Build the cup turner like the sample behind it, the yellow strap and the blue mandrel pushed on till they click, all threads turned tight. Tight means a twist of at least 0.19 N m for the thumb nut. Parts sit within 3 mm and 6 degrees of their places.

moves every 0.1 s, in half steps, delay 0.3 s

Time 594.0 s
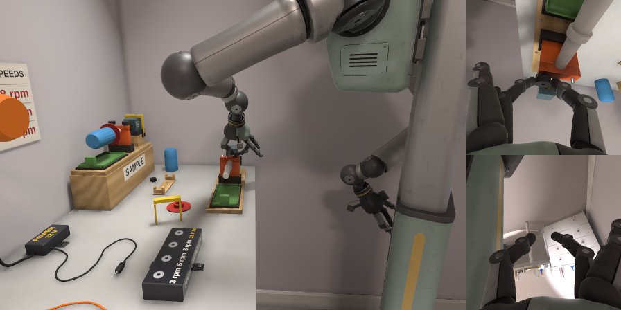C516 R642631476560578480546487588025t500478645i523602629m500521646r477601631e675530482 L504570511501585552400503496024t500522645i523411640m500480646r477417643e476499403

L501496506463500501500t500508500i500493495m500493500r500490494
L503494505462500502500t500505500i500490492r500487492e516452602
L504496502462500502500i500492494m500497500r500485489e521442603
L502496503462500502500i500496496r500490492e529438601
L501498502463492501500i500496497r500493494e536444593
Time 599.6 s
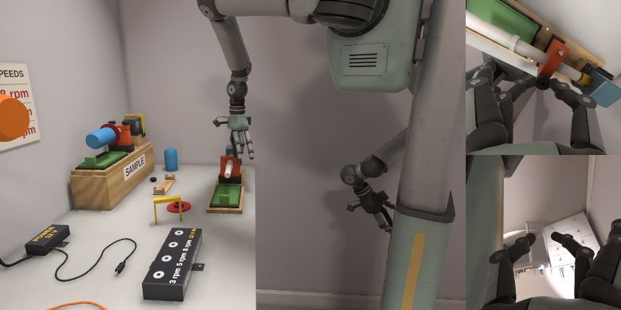C516 R642631476560578480546487588025t500478645i523602629m500521646r477601631e675530481 L504569512499600500485500599018t500518644i523420644m500483645r477418644e491450454

L501498497500614500500e500500500
L502498499500614500500e501504502
L502498499500612500500e496508498
L501498497500612500500
L501500497501612497500
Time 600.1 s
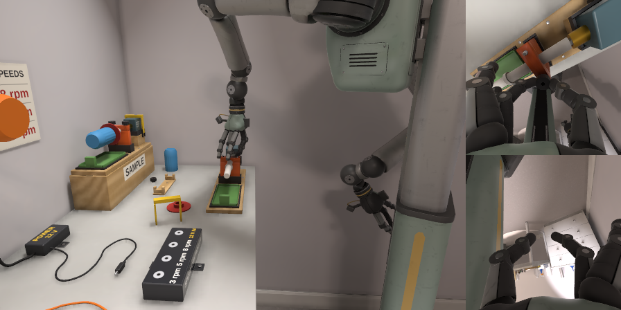C516 R642631476560578480546487588025t500478645i523602629m500521646r477601631e675530482 L504569512499600500578501563018t500518644i523422645m500483645r477419644e491450454

L502498499501612497500
L502498499500606500500
L501498497500566500500
hold
hold
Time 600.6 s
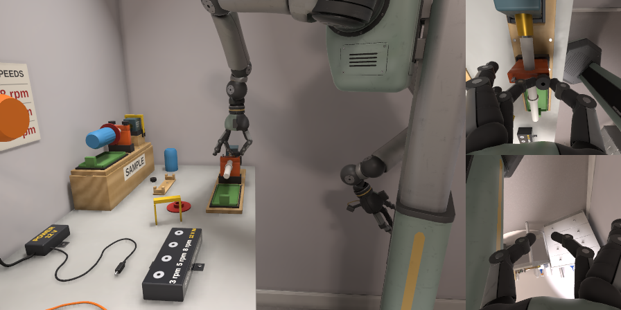C516 R642631476560578480546487588025t500478645i523602629m500521646r477601631e675530481 L504569512499600500594501465018t500518644i523422645m500483645r477419644e495445458

hold
L502498496500500500500
Lt500472485m500542473r500501500
Lt500490496m500517494
Lt500501500m500501500r500499500
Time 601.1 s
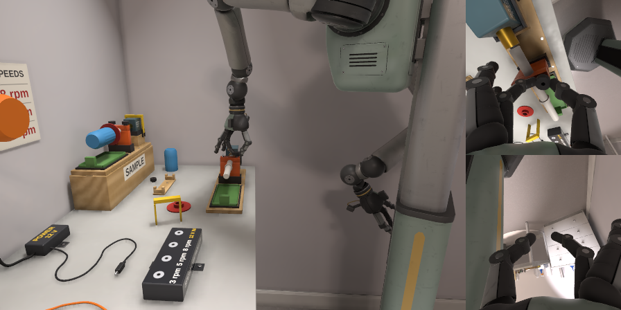C516 R642631476560578480546487588025t500478645i523602629m500521646r477601631e675530482 L504569512499600500585501447018t500518644i523422645m500483645r477419644e496444458

Lm500501500r500499500
L501500497500496500500t500501500m500501500
L501500497500484500500m500501500
L501500497500468500500t500503500m500499500
L501498497500432500500t500506500i500492496m500495499r500493496
L501498497500400500500t500507501i500486492m500494500r500489493
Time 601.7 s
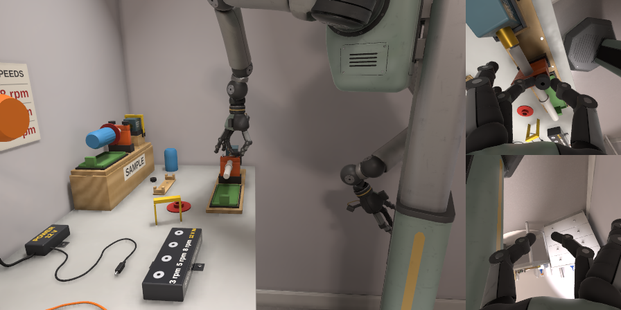C516 R642631476560578480546487588025t500478645i523602629m500521646r477601631e675530481 L504569512499600500586501449023t500520644i523422645m500480646r477418644e495444458

L501498497500386500500t500504501i500486492r500488493
L498498497501382502500i500487492m500498501r500489492
L499498498501382502500t500501500i500490493r500490492
L502498499500382500500i500491493r500492493
L502498499500382500500r500494495
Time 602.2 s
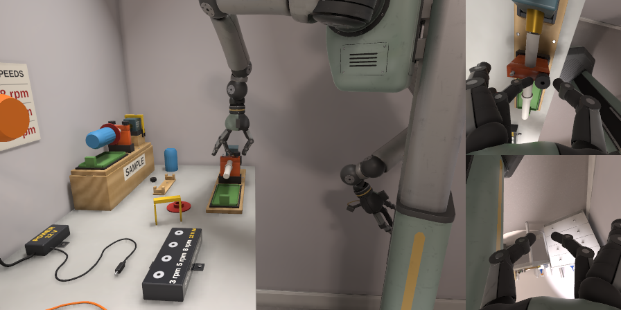C516 R642631476560578480546487588025t500478645i523602629m500521646r477601631e675530481 L504569512499600500593501536035t500526645i523407637m500474646r477406637e490452454

L501498497501382502500i500496497
L501500497501380502500
L501500497500380500500
L502498499500384500500
L502498499500384500500
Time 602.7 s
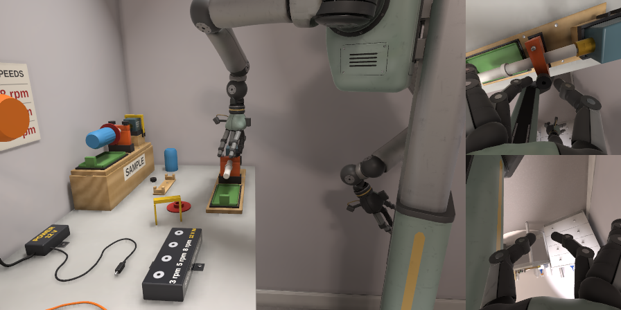C516 R642631476560578480546487588025t500478645i523602629m500521646r477601631e675530481 L504569512499600500521500598035t500527645i523398629m500474647r477398629e486462449

L502498499500382500500
L501498497500380500500e499512498
L502498499500382500500e501500502
L502498499498384501500e504496507
L502500499500382500500e502500503
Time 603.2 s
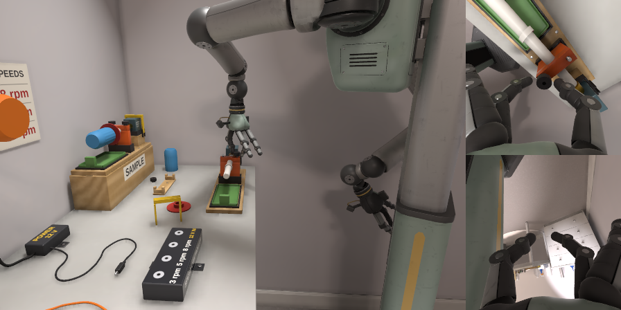C516 R642631476560578480546487588025t500478645i523602629m500521646r477601631e675530482 L504569512500600500416499554035t500527645i523397629m500474647r477397629e484470447

L502498499500382500500e501502502
L501498497500380500500e501504502
L501500497500382500500e500504500
L499498498500382500500e500498500
L499498498500384500500e500502500
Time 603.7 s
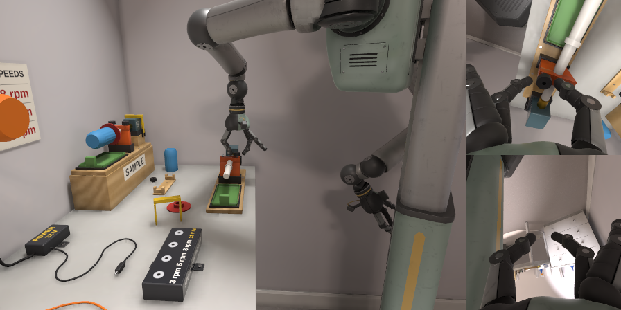C516 R642631476560578480546487588025t500478645i523602629m500521646r477601631e675530481 L504569512499600500414499449035t500527645i523397629m500474647r477397629e485470447

L501498497500382500500e500500500
L501498497500390500500
L499498498501432502500e500506500
L501500497500474500500
L502498499500496500500
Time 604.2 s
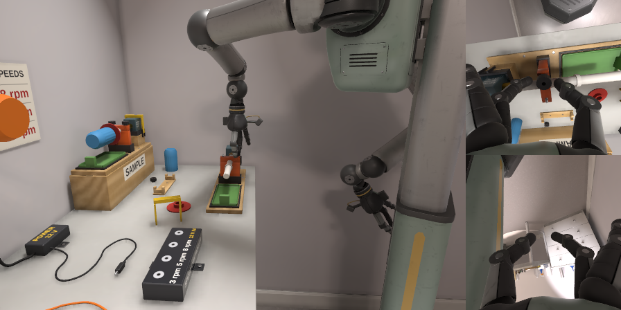C516 R642631476560578480546487588025t500478645i523602629m500521646r477601631e675530481 L504569512500600500495500400035t500527645i523397629m500474647r477397629e485471447

hold
Lt500499501m500502500
L501498497t500496501m500506500
Lt500495500e500490500
Lt500494500m500506500e501482502
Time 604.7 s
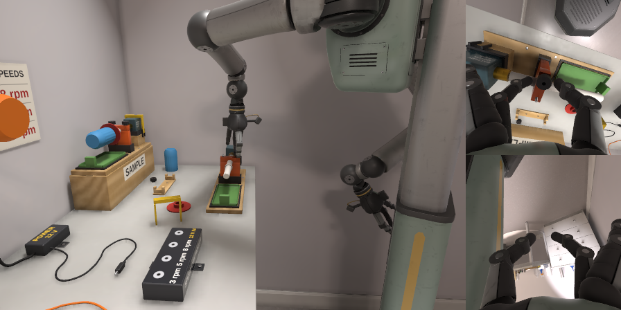C516 R642631476560578480546487588025t500478645i523602629m500521646r477601631e675530482 L504569512499600500515500401035t500527645i523397629m500474647r477397629e485471447

Lt500494500m500506500
L501498497501502502500t500494500m500506500
L501498497501504502500t500498499m500502499
L501498497500514500500t500484493i500502501m500524488r500503503e501490502
L502498499500532500500t500470484i500504504m500544472r500506505
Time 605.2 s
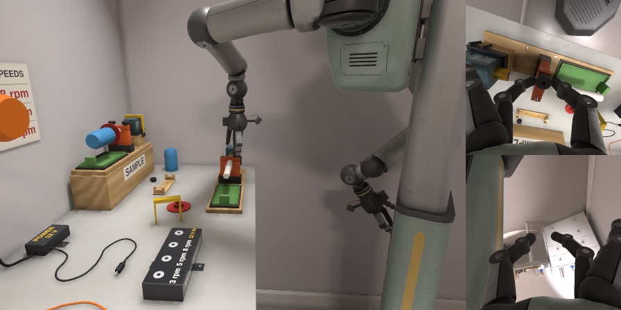C516 R642631476560577480546487588025t500478645i523602629m500521646r477601631e675530481 L504569512499600500515500401023t500522645i523397629m500481647r477397629e485469448

L502498499500568500500t500461475i500506505m500553457r500506505
L503498498500600500500t500462476i500506505m500552458r500506505e506470510
L502496496500614500500i500506505r500506505
L502496496500614500500i500506505r500506505
L502498496500614500500i500507505r500506504
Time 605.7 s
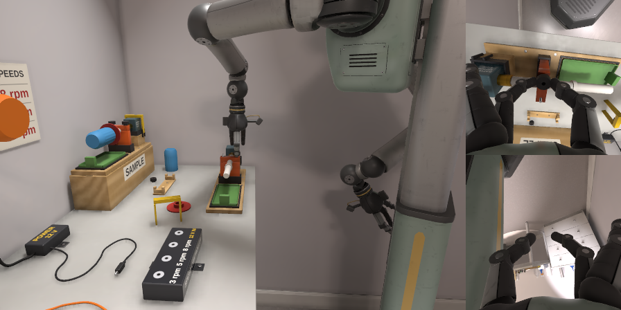C516 R642631476560577480546487588025t500478645i523602629m500521646r477601631e675530482 L504569512499600500467500406018t500518644i523403634m500483646r477403634e485464449

L501498497500618500500
L501496497500620500500r500503502
L501496497498618501500i500503502r500504503
L501498495498616501500e519462517
L502498496500618500500r500502501
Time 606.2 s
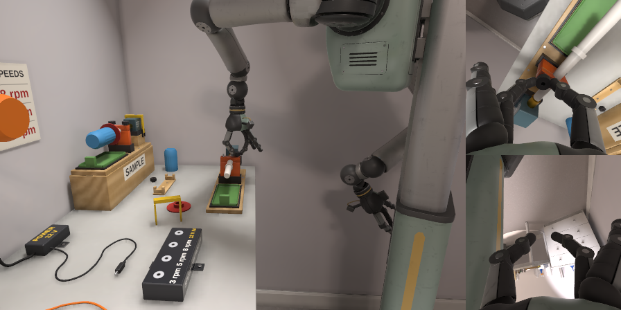C516 R642631476560578480546487588025t500478645i523602629m500521646r477601631e674530481 L504569512499600501403499474018t500518644i523411640m500483646r477411640e488456452

L501498497500620500500r500499499
L501498497500618500500e525464518
L500498496500616500500
L500498496500612500500e507490505
L501498497500614500500e495504496
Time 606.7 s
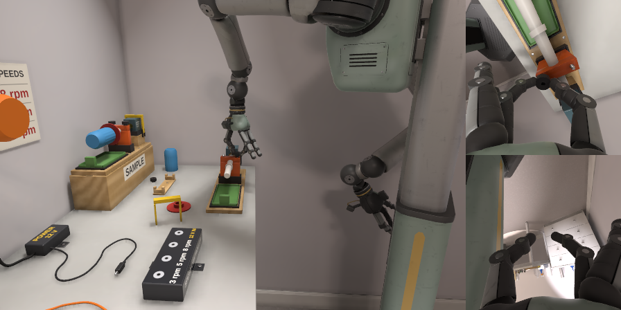C516 R642631476560578480546487588025t500478645i523602629m500521646r477601631e675530482 L504569512499600500434499575018t500518644i523413641m500483646r477416643e493447456

L501498497502614499500e495504496
L501498497502614499500e500498500
L501498497500612500500e500500500
L502498499500614500500e501502502
L502498499500614500500e496506498
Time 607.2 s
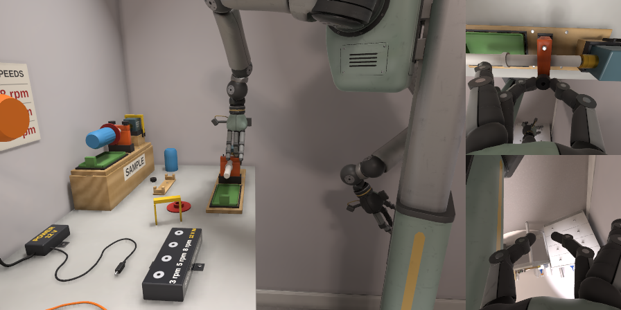C516 R642631476560578480546487588025t500478645i523602629m500521646r477601631e675530482 L504569512499600500532500595018t500518644i523413641m500483646r477416643e494445457

L502498499500614500500e500500500
L501498497502612499500e503494501
L501498497502616499500
L501498497500618500500
L502498499500594500500
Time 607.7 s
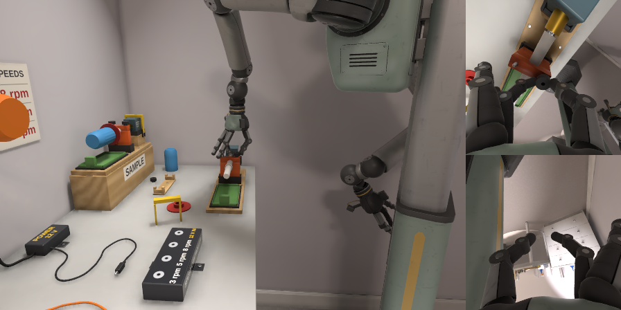C516 R642631476560578480546487588025t500478645i523602629m500521646r477601631e675530482 L504569512499600500598501519018t500518644i523413641m500483646r477416643e495445457

L501498497499548498500
L501498497499514498500
hold
hold
hold
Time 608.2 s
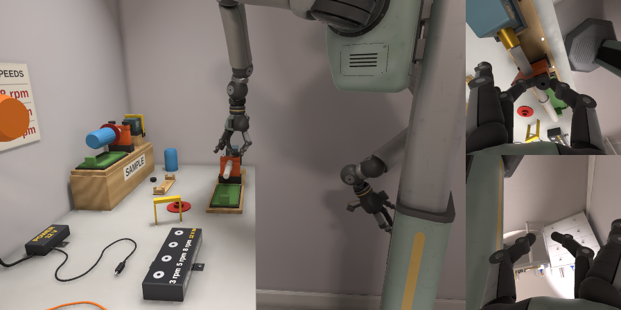C516 R642631476560578480546487588025t500478645i523602629m500521646r477601631e675530482 L504569512499600500584501446018t500518644i523413641m500483646r477416643e499441460

hold
L501498495
hold
hold
hold
Lt500478490m500535482r500497498
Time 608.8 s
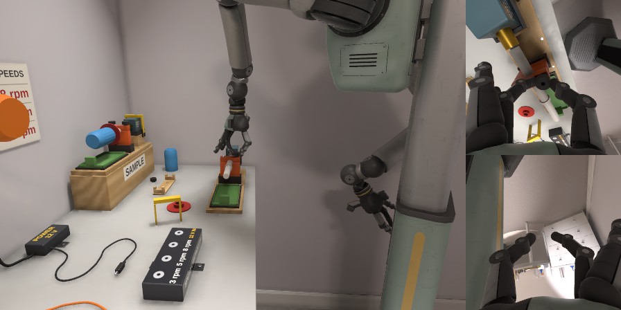C516 R642631476560578480546487588025t500478645i523602629m500521646r477601631e675530482 L504569512499600501584501446018t500518644i523413641m500483646r477416643e499441460

Lt500498499m500504499r500499500
Lt500501500m500500501
L501498497500496500500m500500499
L501498497500484500500t500501500m500501500
L501498497500468500500m500500499r500501501
L501498497500434500500t500504500i500497498m500496500r500497498e464538477
L501498497500400500500t500507500i500492494m500494499r500490493
L498500497502384499500i500489492m500494500r500486490
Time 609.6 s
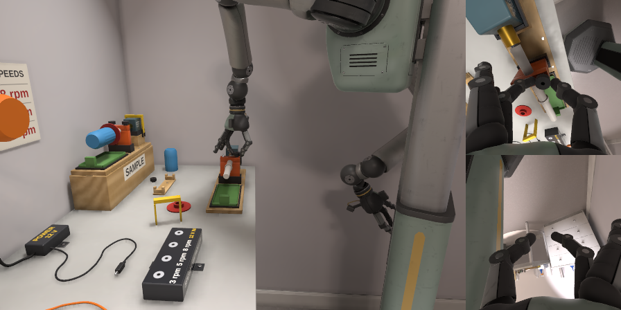C516 R642631476560578480546487588025t500478645i523602629m500521646r477601631e675530482 L504569512499600500590501457024t500521644i523413641m500480647r477416643e498441459

L498498497501384502500t500504501i500489491m500497500
L501498497500382500500i500491493r500492494
L503498498500380500500m500501500r500496496
L502498499500382500500i500497497r500496496
L502498499501382502500i500499499
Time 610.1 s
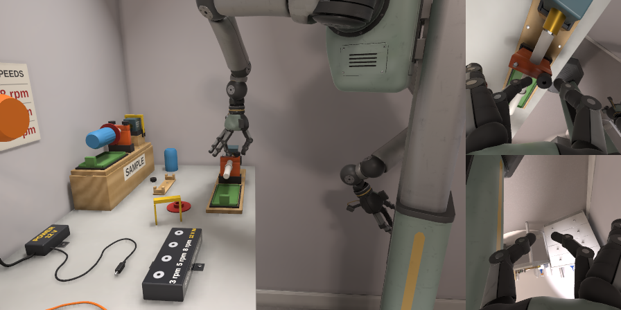C516 R642631476560578480546487588025t500478645i523602629m500521646r477601631e675530482 L504569512499600500578500563036t500527645i523400631m500474646r477403635e489453453

L501498497501384502500r500496497
L501498497500384500500e492528491
L502500499500382500500e497524495
L503498501500384500500r500496496
L502498499502384499500r500496496
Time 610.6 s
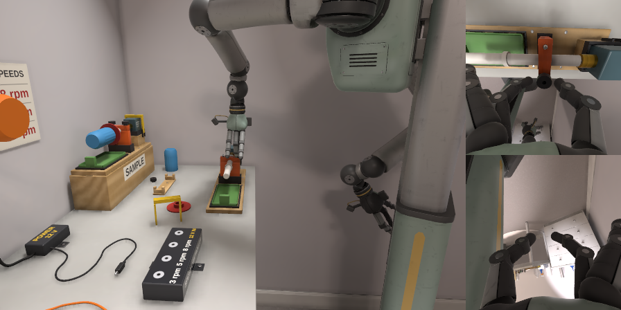C516 R642631476560578480546487588025t500478645i523602629m500521646r477601631e675530482 L504569512499600500489500599035t500528645i523398629m500475646r477402634e486462449

L501500497500384500500
L499498498500382500500
L500498500500382500500e500514500
L502498499500382500500e501494502
L502498499500382500500e501494502
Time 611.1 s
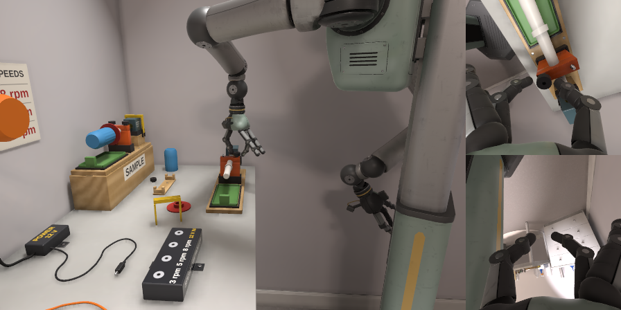C516 R642631476560578480546487588025t500478645i523602629m500521646r477601631e674530481 L504569512499600500407499536035t500528645i523398629m500475646r477401633e484471447

L502498499500382500500e502498503
L501500497500382500500e501498502
L501498497500384500500e500502500
L501498497500382500500e501496502
L501498497500380500500e501500502
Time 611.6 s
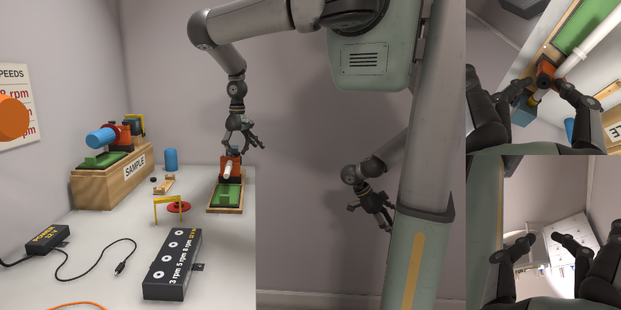C516 R642631476560578480546487588025t500478645i523602629m500521646r477601631e675530482 L504569512499600500425500434035t500528645i523398629m500475646r477401633e484470447

L501498497500388500500e501494502
L501500497500432500500
L499498498501476502500
hold
L501498497502500499500
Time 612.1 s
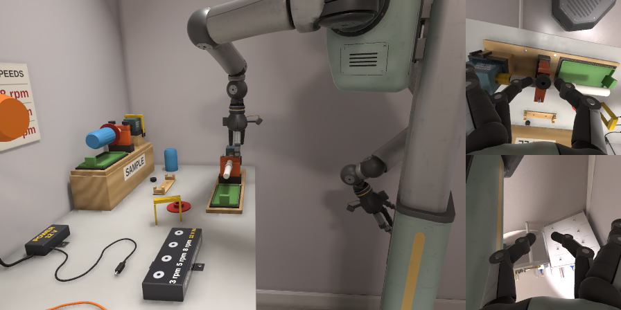C516 R642631476560578480546487588025t500478645i523602629m500521646r477601631e675530481 L504569512499600500511500401035t500528645i523398629m500475646r477401633e485469448

hold
hold
Lt500498500m500501500
Lt500495500m500504500
Lt500495500
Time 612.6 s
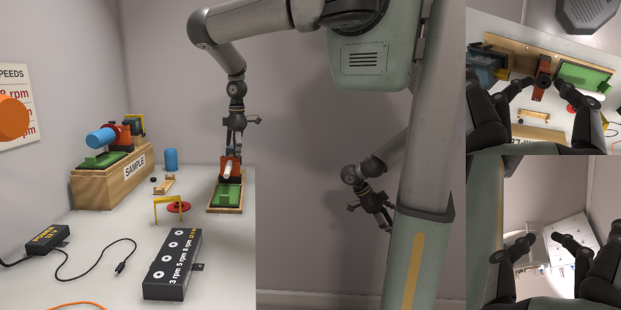C516 R642631476560578480546487588025t500478645i523602629m500521646r477601631e675530481 L504569512499600501513501401035t500527645i523398629m500475646r477401633e484470447

L501498497498502501500t500495500m500504500
Lt500495500m500504500
L502500499500502500500t500495500m500504500
L502500499500514500500t500499500m500504501
L501498497500532500500t500493498m500510497r500497497
L501498497500568500500t500478490i500505504m500532484r500499499
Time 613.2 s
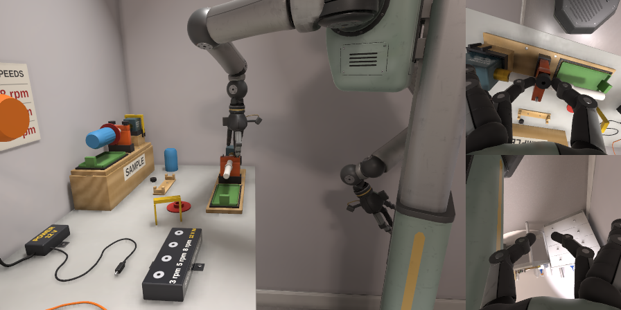C516 R642631476560578480546487588025t500478645i523602629m500521646r477601631e675530481 L504569512499600500512500401024t500521645i523398629m500480646r477401633e485470448

L501500497500600500500t500464479i500506505m500548465r500502501e505468509
L502498496500614500500t500461475i500506505m500550459r500504503
L502498496499618498500i500506505m500551460r500505504
L502498496499618498500i500506505r500503502e510466513
L501498497500618500500t500463477i500507505r500502501
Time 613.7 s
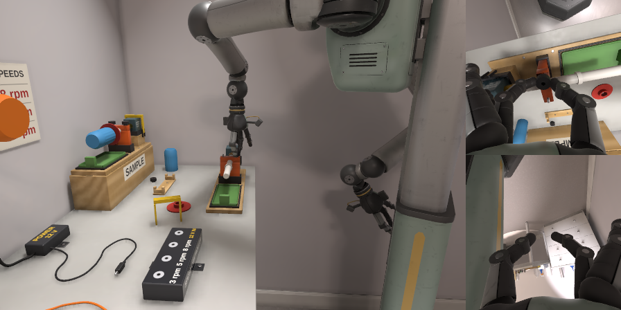C516 R642631476560578480546487588025t500478645i523602629m500521646r477601631e675530482 L504570512499600500445499416018t500518644i523403634m500483646r477406637e486464449

L502498496500618500500i500507504m500551459
L502498496500618500500i500504503r500503502e515460514
L501498497500618500500i500505503r500505503
L501498497500618500500
L502498496499618498500i500502501e521464516
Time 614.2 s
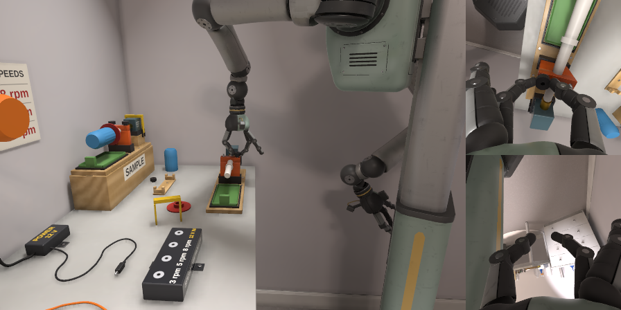C516 R642631476560578480546487588025t500478645i523602629m500521646r477601631e675530481 L504570512499600500401499511018t500518644i523412640m500482645r477411640e489455453

L501498495499618498500i500502501r500502501
L500498496500616500500e515478510
L501498497502616499500i500502501r500502501e507490505
L501500497502614499500e500500500
L501500497500614500500i500502501r500502501e500500500
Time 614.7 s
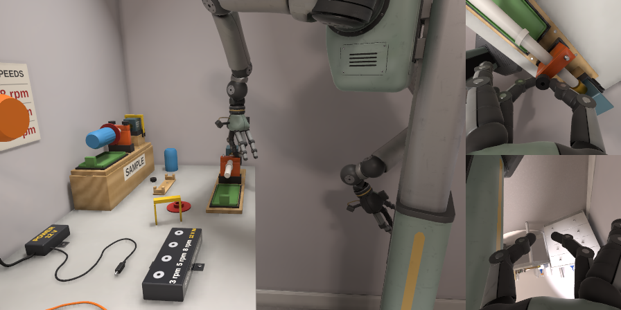C516 R642631476560578480546487588025t500478645i523602629m500521646r477601631e675530482 L504569512499600500463500593018t500518644i523416642m500482646r477416643e494446457

L501498497500612500500e501502502
L501498497499612498500e500502500
L501498497499612498500i500502501r500502501e500500500
L501498497502612499500e500500500
L501500497502614499500e500500500
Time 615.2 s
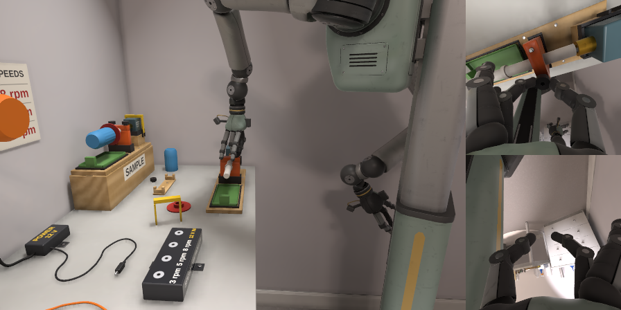C516 R642631476560578480546487588025t500478645i523602629m500521646r477601631e675530482 L504570512499600500563501577018t500518644i523418643m500482646r477418643e494446457

L501498497500614500500
L501500497500614500500
L500500500499616498500
L499498498499592498500
L501500497500544500500
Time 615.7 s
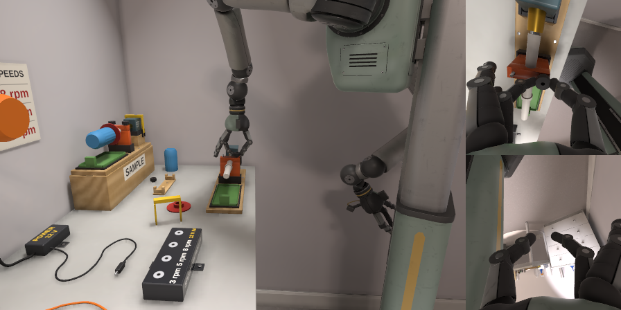C516 R642631476560578480546487588025t500478645i523602629m500521646r477601631e675530482 L504570512499600500596501473018t500518644i523419644m500482645r477419644e497443459

L500498496502512499500
hold
hold
Lt500469484m500545470r500501500e495508499
L501500497t500487495m500520492e488514495
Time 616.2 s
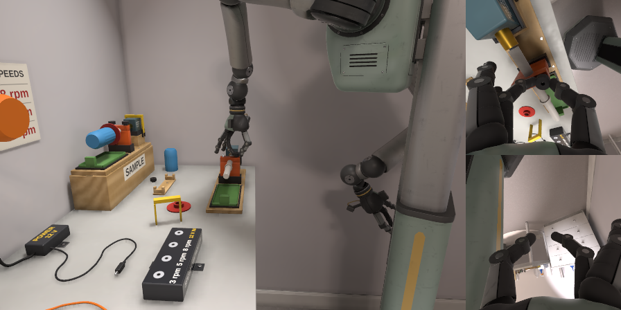C516 R642631476560578480546487588025t500478645i523602629m500521646r477601631e675530482 L504569512499600500583501445018t500518644i523419644m500482645r477419644e500440461

L501500497500498500500t500501500m500501500r500499500e487514494
L501500497500496500500m500499500r500499500e490512494
L501500497499486498500e490512494
L501498497500468500500t500500499
L499498498500432500500t500502500m500499500
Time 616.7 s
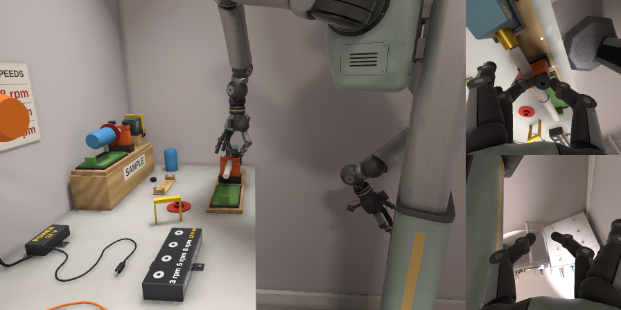C516 R642631476560578480546487588025t500478645i523602629m500521646r477601631e675530482 L504570512499600500584501446022t500520644i523419644m500480646r477419644e498442459

L502500499500400500500t500506500i500494497m500496500r500494497e470540480
L501498497501386502500t500507500i500488492m500495500r500489493e464550475
L500498496501384502500t500506500i500488492r500485490
L499498498500384500500t500503501i500489492r500487491
L502498499500382500500i500489492r500490492
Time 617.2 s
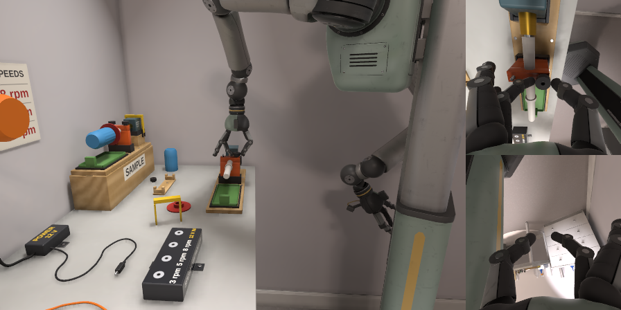C516 R642631476560578480546487588025t500478645i523602629m500521646r477601631e675530482 L504570512499600500599501513030t500524644i523414641m500477646r477414642e492450455

L503498498501380502500i500491493r500493494
L503498498501382502500
L501498497500384500500
L499498498500382500500e493526492
L499498498500382500500i500499499
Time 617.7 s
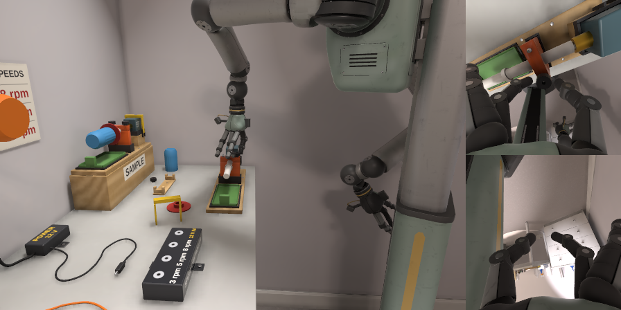C516 R642631476560578480546487588025t500478645i523602629m500521646r477601631e675530482 L504570512499600500534500594036t500528645i523399630m500474646r477399630e486460450

L502498499500384500500
L502500499500382500500
L502500499498382501500
L502498499498384501500e503512501
L502498499501384502500e501502502
